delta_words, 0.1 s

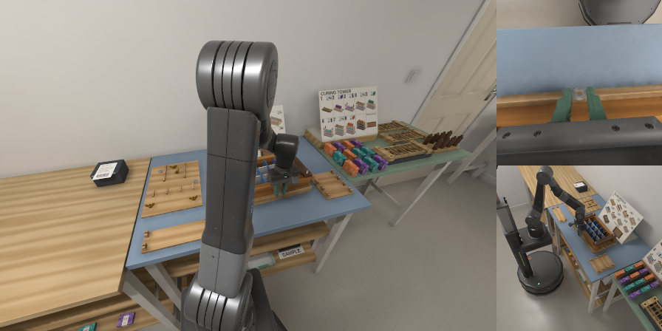R 130 549 514, 0 100 0, -95 0 -32, 22. Base. Camera 1490, 0 62 78, 100 0 0

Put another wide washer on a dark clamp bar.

R right 7 up 26 away 6 close 2 B500500500
